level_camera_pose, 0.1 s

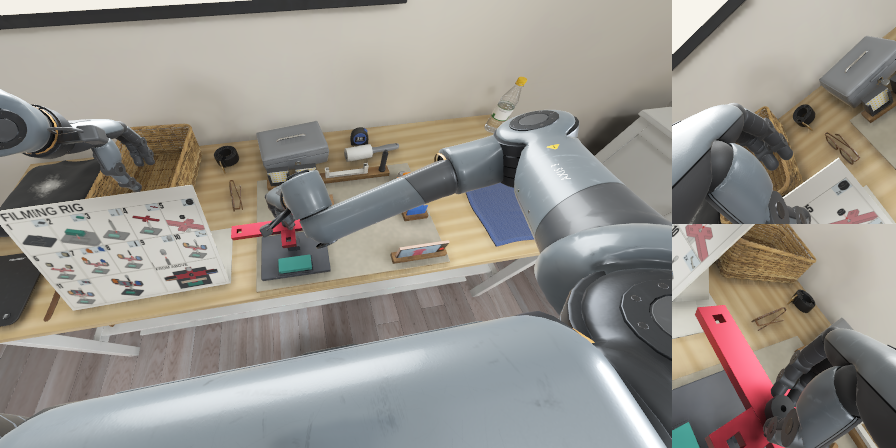R -131 535 342, 0 100 -1, -62 1 79, 19, tips 16 27 124, 25 62 124, 6 63 125, -14 43 56. L -375 346 332, 0 100 0, 17 0 -99, 49, tips 17 -14 123, 27 -80 125, 6 -80 125, -13 -40 67. Base. Head -10 58. Camera 705, 0 85 53, 100 0 0
R467634336500600499438501579019t500500500i500500500m500500500r500500500 L406587333500600500517500401049t500500500i500500500m500500500r500500500 B500500500 E500500

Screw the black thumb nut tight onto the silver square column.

R468634336500600500476500597004t502513497i500494499m500494498 L406587333500600500517500401050i500499500 E500499
